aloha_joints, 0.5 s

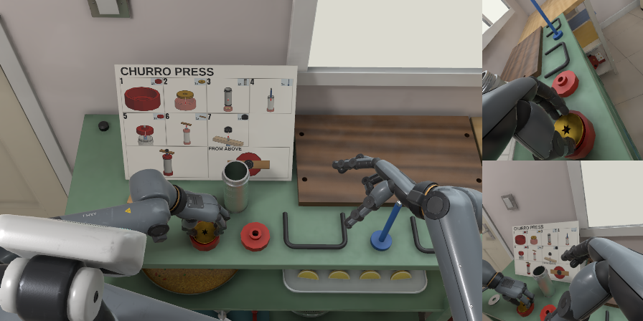R joints 4 67 -2 116 111 -57 15, 500 -222 319, -26 72 -64, 94 34 0, 96, tips 17 -13 122, 29 106 123, 6 107 125, -13 40 67. L joints 18 41 -54 106 41 -46 -5, 472 60 44, -1 1 -100, -51 86 1, 36, tips 14 -22 123, 26 -73 124, 6 -77 125, -14 -43 56. Torso joints 780. Base. Camera -59 -193 1223, 52 17 -84, 31 -95 0
[0.319, 0.718, -0.940, 1.852, 0.722, -0.805, -0.079, 0.38, 0.014, -0.022, 0.123, 0.026, -0.073, 0.124, 0.006, -0.077, 0.125, -0.014, -0.043, 0.056, 0.069, 1.177, -0.031, 2.016, 1.936, -0.996, 0.266, 1.00, 0.017, -0.013, 0.122, 0.029, 0.106, 0.123, 0.006, 0.107, 0.125, -0.013, 0.040, 0.067, 0.780, 0.000, 0.000, 0.000]

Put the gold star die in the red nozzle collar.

[0.320, 0.719, -0.940, 1.850, 0.726, -0.804, -0.081, 0.40, 0.017, -0.013, 0.125, 0.027, -0.084, 0.126, 0.006, -0.087, 0.125, -0.014, -0.040, 0.062, 0.214, 1.092, -0.141, 1.939, 1.920, -1.079, 0.096, 0.97, 0.017, -0.008, 0.123, 0.029, 0.102, 0.124, 0.006, 0.102, 0.125, -0.013, 0.040, 0.067, 0.780, 0.000, 0.000, 0.000]
